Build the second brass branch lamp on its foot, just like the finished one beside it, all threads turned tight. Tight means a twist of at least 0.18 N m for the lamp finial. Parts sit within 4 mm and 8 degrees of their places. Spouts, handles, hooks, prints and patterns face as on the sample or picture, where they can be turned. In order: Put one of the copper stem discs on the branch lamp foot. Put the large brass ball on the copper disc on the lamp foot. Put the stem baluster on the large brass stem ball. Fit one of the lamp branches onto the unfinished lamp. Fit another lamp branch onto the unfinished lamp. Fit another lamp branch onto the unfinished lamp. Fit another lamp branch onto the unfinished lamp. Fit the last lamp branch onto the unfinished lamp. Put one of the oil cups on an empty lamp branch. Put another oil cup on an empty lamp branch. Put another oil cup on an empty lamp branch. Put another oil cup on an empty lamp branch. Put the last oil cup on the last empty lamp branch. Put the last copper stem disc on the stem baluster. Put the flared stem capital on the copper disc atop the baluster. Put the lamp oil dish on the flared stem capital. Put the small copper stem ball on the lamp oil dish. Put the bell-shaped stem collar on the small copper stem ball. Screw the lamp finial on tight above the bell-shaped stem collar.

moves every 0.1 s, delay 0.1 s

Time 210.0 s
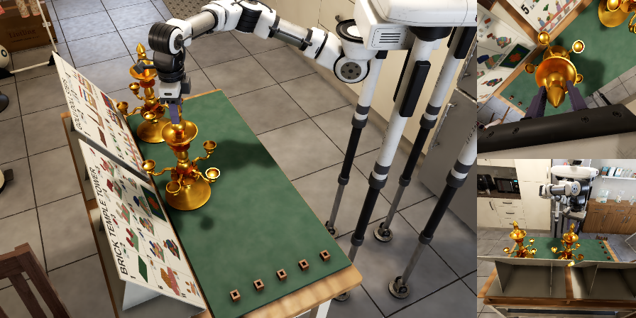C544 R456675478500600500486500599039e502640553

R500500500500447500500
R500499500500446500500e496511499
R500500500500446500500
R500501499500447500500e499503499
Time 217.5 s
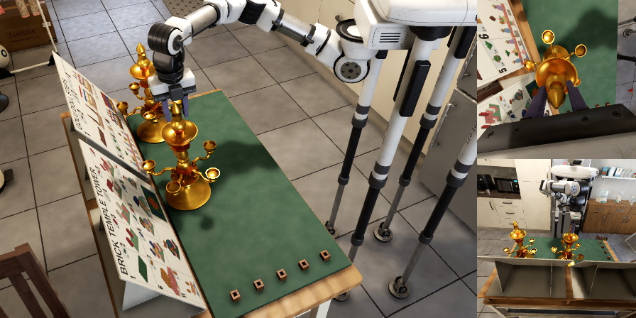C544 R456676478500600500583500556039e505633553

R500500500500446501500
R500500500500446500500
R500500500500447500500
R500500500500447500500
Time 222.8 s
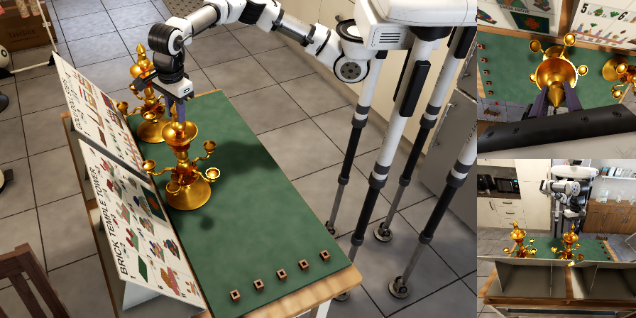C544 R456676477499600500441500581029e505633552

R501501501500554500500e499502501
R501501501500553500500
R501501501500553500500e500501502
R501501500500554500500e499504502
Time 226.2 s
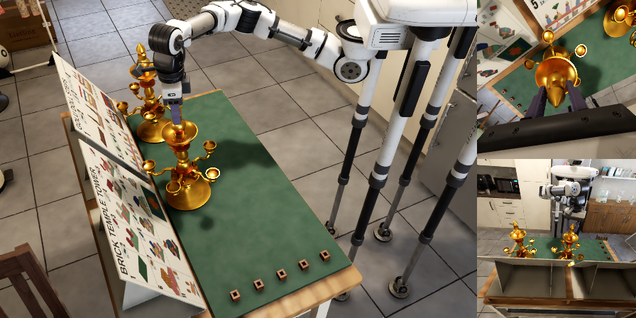C544 R456676478499600500480500598039e502640553

R500500500500447500500
R500500500500446500500
R500500500500446500500
R500500500500446500500e500500500
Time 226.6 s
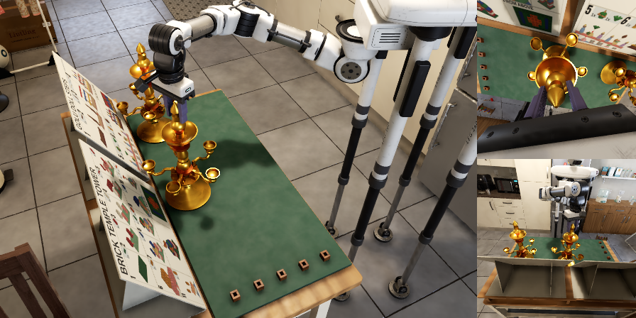C544 R456676478499600500411500546039e501644553

R500500500500446500500
R500500500500447500500
R500500500500447500500
R500500500500446500500e501498501
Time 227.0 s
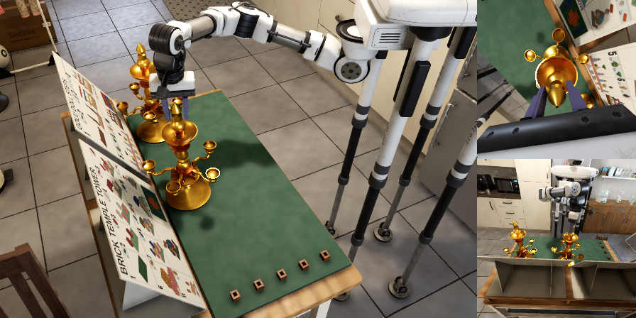C544 R456676478499600500402499480039e501644553

R500500500500446500500e503492501
R500500500500447500500
R500500500500447500500
R500500500500446500500
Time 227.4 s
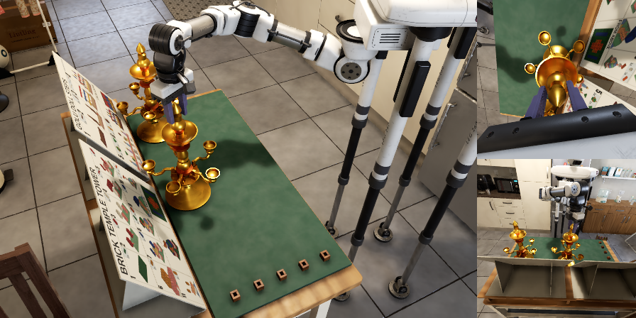C544 R456676478499600500454499411039e501644553

R500500500500446500500e501497501
R500500500500446500500e502493500
R500500500500446500500
R500500500500451500500
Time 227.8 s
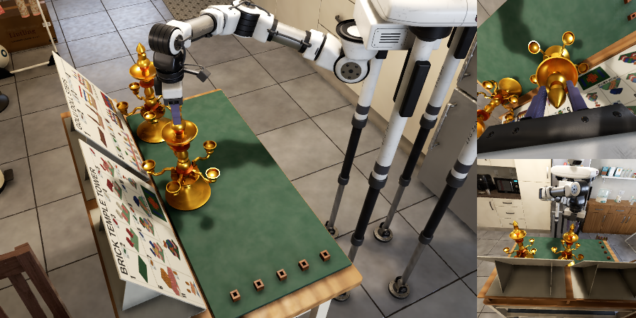C544 R456676478500600500531500405039e501643553

R500500500500458500500
R500500500500471500500
R500500500500486500500
hold
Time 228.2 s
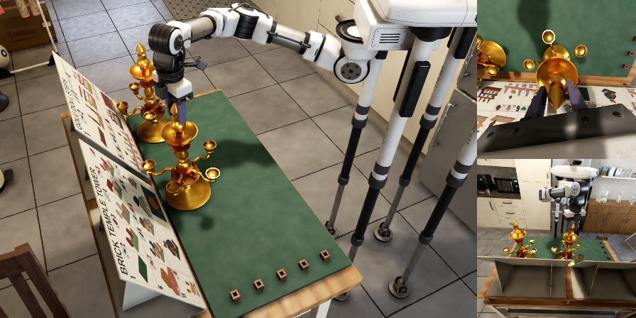C544 R456676478500600499569500427039e500645553

hold
R500500500500501500461
hold
hold
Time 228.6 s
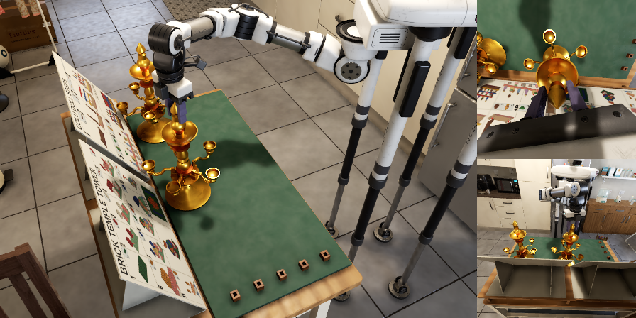C544 R456676478500600499569500427039e500645553

hold
hold
hold
hold
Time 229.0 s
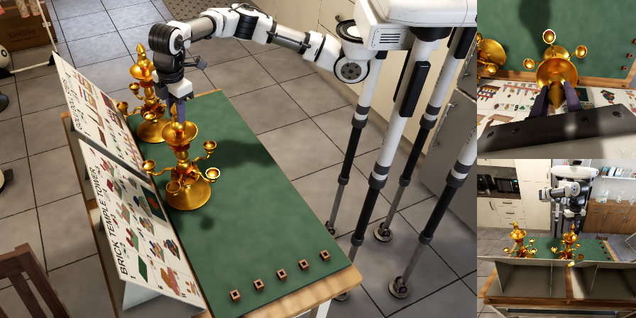C544 R456676478500600499569500427029e500645553

hold
R500500500500508500500
R500500500500524500500
R500500500500539500500
R500500500500548500500
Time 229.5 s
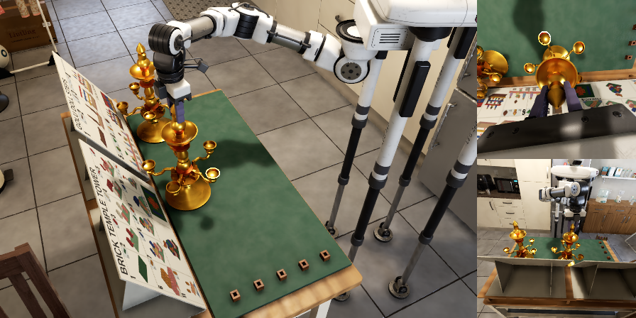C544 R456676478500600499550500413029e500645553

R500500500500552500500
R500500501500553500500
R500500501500554500500
R500500501500554500500
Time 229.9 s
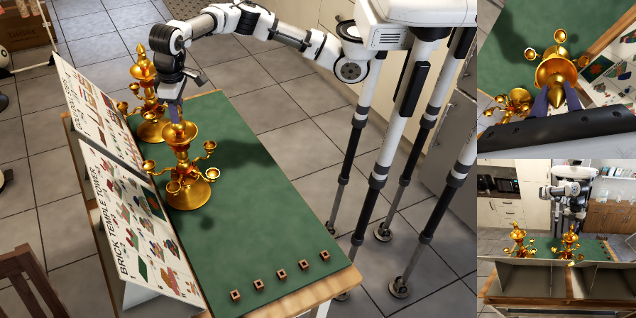C544 R456676477499600499467499406029e502641553

R500500501500554500500
R500500501500554499500
R500501501500554499500
R500501501500553500500
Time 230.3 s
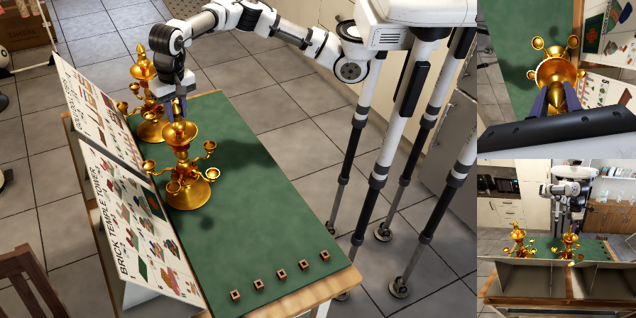C544 R456676477499600499414499449029e503638553

R500501501500553499500
R500501501500554499500
R500501502500554499500
R501501502500554499500e500498500
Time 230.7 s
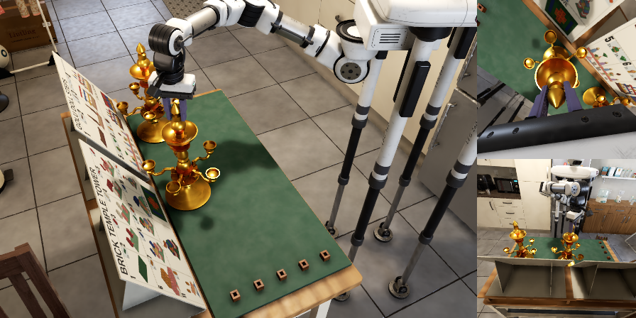C544 R456676477499600499406499534029e505633553

R501501501500554499500
R501501501500553499500e499501500
R501501501500553499500e498505501
R501501501500554499500
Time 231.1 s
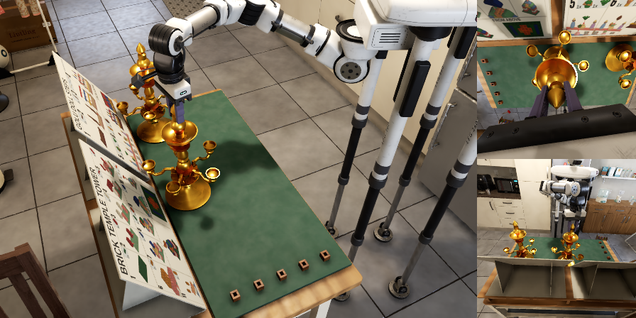C544 R456676477499600500458499591029e505634553

R501501501499554499500e500500501
R501501501499554499500e499503502
R501501501499553500500
R501501500499553500500e500500501
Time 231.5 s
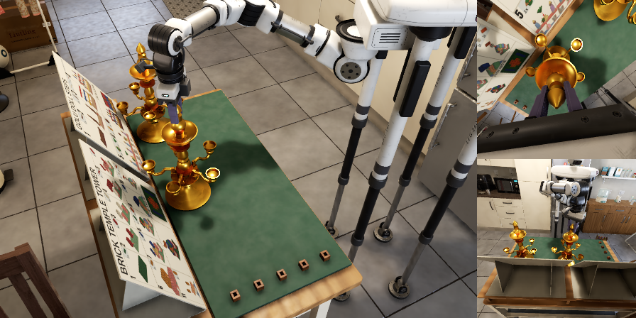C544 R456676478499600500534500594029e505633553

R501501500499554500500e498504502
R501501500499554500500
R501501500499553500500e499502502
R501501500500553500500e499504502
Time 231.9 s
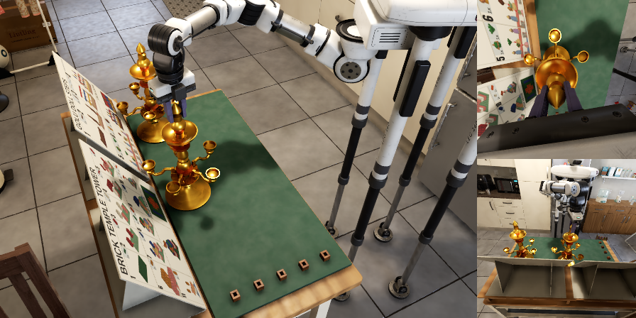C544 R456676478500600500591500542029e505633553

R501501500500549500500
R500501500500542500500
R500501500500530500500
R500501500500514500500
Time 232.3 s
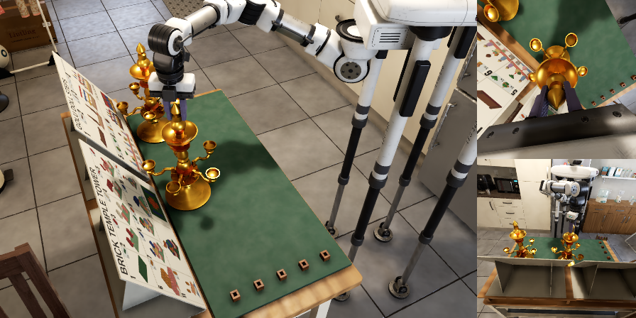C544 R456676478500600500598500482029e505632553

hold
hold
R500501500500500500510
hold
hold
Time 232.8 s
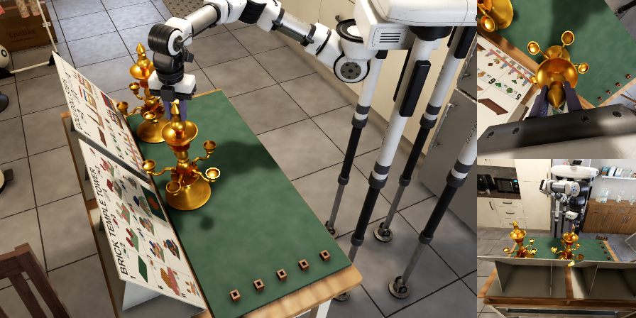C544 R456676478500600500598500479029e506632553

hold
R500500500500497500500
R500499500500483500500
R500499500500467500500
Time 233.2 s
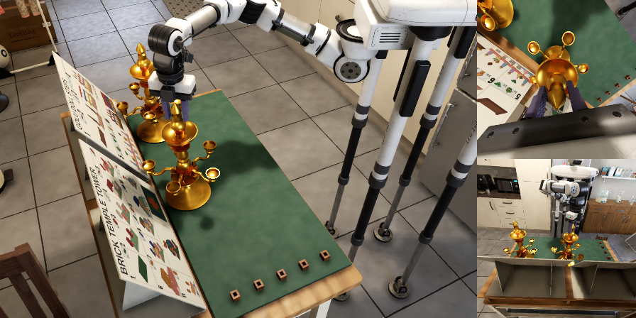C544 R456677478500600500599500489039e505632553

R500500500500456500500
R500501500500450500500
R500500499500447500500
R500500500500446500500
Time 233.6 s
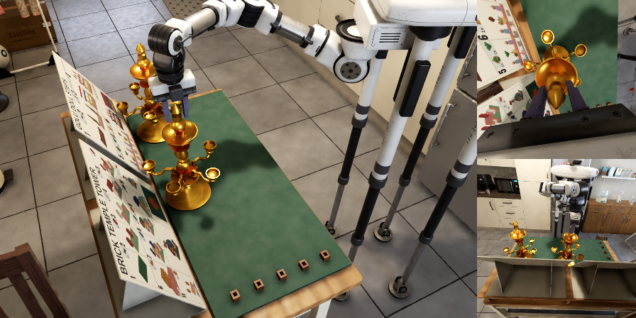C544 R456677478500600500583500556039e504636553

R500500500500446500500
R500500500500446500500
R500500500500446500500
R500500500500447501500
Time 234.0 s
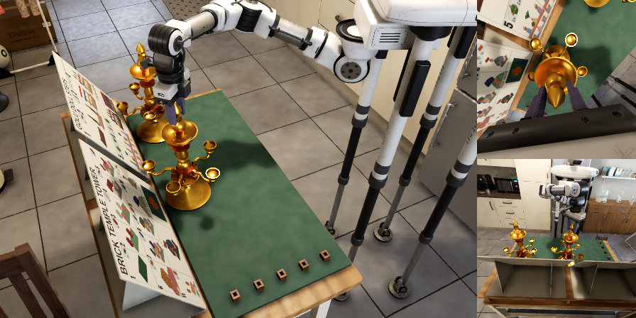C544 R456676478500600500518500598039e502639553

R500500500500447500500
R500500501500446500500e497511501
R500500500500446500500
R500500500500446500500
